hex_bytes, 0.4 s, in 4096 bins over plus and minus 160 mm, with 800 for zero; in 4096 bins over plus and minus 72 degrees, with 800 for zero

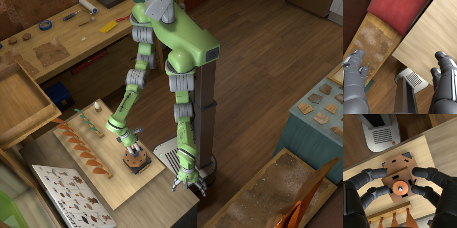R -273 1359 819, 22 97 9, 33 2 -94, 41, tips 18 -28 131, 18 28 131, -18 28 130, -18 -28 131. L 2 1351 570, 1 98 -20, -98 5 21, 126, tips 18 74 147, 18 -74 147, -18 -74 147, -18 74 147. Base. Camera 1540, -5 80 60, 100 6 0

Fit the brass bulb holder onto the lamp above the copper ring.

8437F06B57F88077EFADA800800800800800800800800800800800800800800800800800800000800800800800800800800800800800800800800800800
